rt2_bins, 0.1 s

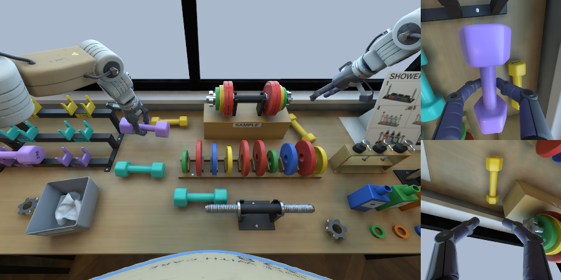R 602 -395 200, 39 14 -91, -34 94 0, 41, tips 0 -29 146, 0 29 147. L 554 253 88, 19 -2 -98, 98 -10 19, 14, tips 0 13 145, 0 -18 147. Base. Head 0 52. Camera 98 0 597, 61 0 -79, 0 -100 0

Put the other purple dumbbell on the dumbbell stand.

0 128 128 128 128 128 128 170 128 128 128 128 128 128 128 128 128 128 128 128 255 128 128 128 128 128 128 128 128 128 128 128
